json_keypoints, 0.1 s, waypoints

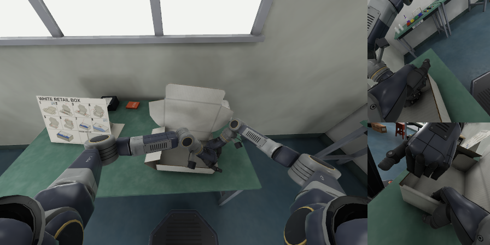R 429 -165 785, -31 -3 -95, -1 100 -3, 20, tips 15 29 125, 21 64 126, 4 65 126, -12 64 122, -28 66 109. L 355 -118 839, -12 -1 -99, 2 100 -1, 0, tips 54 -100 77, 23 -46 56, 5 -45 55, -12 -42 47, -29 -43 49. Base. Head 0 48. Camera 107 1 1453, 67 0 -74, 0 -100 0
{"right": {"points": [465.9, -161.9, 899.0, 429.0, -185.6, 785.5, 428.8, -145.3, 784.3], "thumb": [14.9, 29.1, 124.6], "index": [20.8, 64.3, 125.6], "middle": [4.0, 64.6, 125.5], "ring": [-12.0, 64.5, 121.9], "little": [-27.9, 66.3, 108.8]}, "left": {"points": [369.1, -116.5, 957.9, 355.0, -107.6, 838.6, 354.6, -127.6, 838.8], "thumb": [54.2, -99.8, 77.4], "index": [23.4, -46.4, 56.4], "middle": [4.9, -45.1, 54.6], "ring": [-12.2, -42.0, 46.8], "little": [-29.2, -43.5, 49.1]}, "base": [0.0, 0.0, 0.000], "head": [0.001, 0.839]}

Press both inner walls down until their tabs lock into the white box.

{"right": {"points": [470.5, -164.0, 879.1, 423.0, -187.8, 769.7, 422.9, -148.4, 768.3], "thumb": [15.2, 29.1, 123.6], "index": [20.8, 64.0, 125.6], "middle": [4.0, 64.3, 125.5], "ring": [-12.0, 64.4, 121.9], "little": [-28.1, 66.7, 108.8]}, "left": {"points": [370.2, -116.1, 962.2, 355.0, -117.6, 842.7, 354.7, -137.5, 844.7], "thumb": [53.5, -99.7, 77.5], "index": [22.6, -48.5, 56.3], "middle": [4.9, -47.2, 54.3], "ring": [-12.2, -43.0, 48.8], "little": [-29.3, -44.1, 49.6]}, "base": [0.0, -0.2, 0.000], "head": [0.003, 0.835]}
